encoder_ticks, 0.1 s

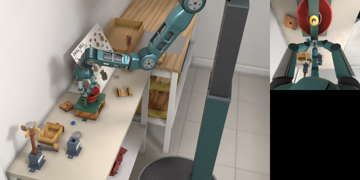R joints -25 26 79 -32 -81 -126, 539 147 179, -1 0 -100, -86 51 1, 14, tips 0 -15 153, 13 8 153, -13 8 153. Torso joints 837. Base. Camera -30 1494 1229, 18 -79 -58, -97 -25 4
1769,2342,2943,1681,1123,611,14,0,-15,153,13,8,153,-13,8,153,837,0,0,2048

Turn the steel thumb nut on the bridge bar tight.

1813,2290,3016,1886,1259,239,14,0,-15,153,14,8,153,-13,8,153,837,0,0,2048
